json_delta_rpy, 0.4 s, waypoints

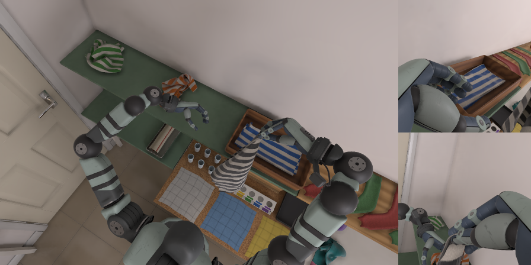R 429 -50 913, -26 70 -66, 62 65 44, 0, tips 10 39 105, 18 40 105, 3 43 107, -11 38 102. L 486 148 678, -32 -81 -50, -93 37 1, 37, tips 13 -15 105, 17 -64 106, 4 -65 105, -11 -65 102. Base. Camera 128 -4 1431, 39 17 -91, 51 -86 6

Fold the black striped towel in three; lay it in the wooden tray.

{"right": {"position": {"x": -0.6, "y": 0.1, "z": -11.5}, "rotation": {"roll": -2.0, "pitch": 12.1, "yaw": -2.5}, "thumb": {"thumb_x": 7.4, "thumb_y": 32.8, "thumb_z": -17.5}, "index": {"index_x": -3.5, "index_y": -19.1, "index_z": -10.0}, "middle": {"middle_x": 1.4, "middle_y": -12.8, "middle_z": -7.6}, "ring": {"ring_x": 0.0, "ring_y": -0.1, "ring_z": 0.0}}, "left": {"position": {"x": -1.2, "y": 2.0, "z": -7.3}, "rotation": {"roll": 0.3, "pitch": -0.2, "yaw": 0.9}, "thumb": {"thumb_x": 0.2, "thumb_y": 0.0, "thumb_z": 0.1}, "index": {"index_x": 0.0, "index_y": 0.1, "index_z": 0.0}, "middle": {"middle_x": 0.0, "middle_y": 0.1, "middle_z": 0.0}, "ring": {"ring_x": 0.0, "ring_y": -0.1, "ring_z": 0.0}}, "base": {"forward": 0.0, "left": 0.2, "turn_left": 0.0}}
